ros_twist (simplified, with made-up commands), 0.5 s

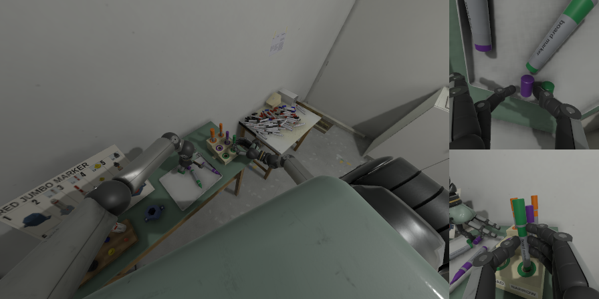R 568 -319 108, 82 58 3, 58 -82 -4, 9, tips 0 -14 144, 23 11 146, 0 12 146, -23 13 146. L 596 -25 40, 25 9 -96, -54 84 -6, 28, tips 0 24 145, 23 -99 132, 0 -22 147, -23 -102 129. Base. Camera 121 -35 805, 52 -25 -82, -43 -90 0

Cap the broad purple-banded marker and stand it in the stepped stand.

right_twist: {linear: {x: -0.001, y: 0.001, z: -0.012}, angular: {x: 0.00, y: 0.00, z: 0.00}}
right_gripper: {position: 0.000}
right_thumb: {thumb_x: 0.000, thumb_y: 0.000, thumb_z: 0.000}
right_index: {index_x: 0.000, index_y: 0.000, index_z: 0.000}
right_middle: {middle_x: 0.000, middle_y: 0.000, middle_z: 0.000}
right_ring: {ring_x: 0.000, ring_y: 0.000, ring_z: 0.000}
left_twist: {linear: {x: -0.001, y: 0.000, z: 0.000}, angular: {x: 0.00, y: 0.01, z: -0.01}}
left_gripper: {position: 0.028}
left_thumb: {thumb_x: 0.000, thumb_y: 0.000, thumb_z: 0.000}
left_index: {index_x: 0.000, index_y: 0.000, index_z: 0.000}
left_middle: {middle_x: 0.000, middle_y: 0.000, middle_z: 0.000}
left_ring: {ring_x: 0.000, ring_y: 0.000, ring_z: 0.000}
cmd_vel: {linear: {x: 0.000, y: 0.000}, angular: {z: 0.000}}
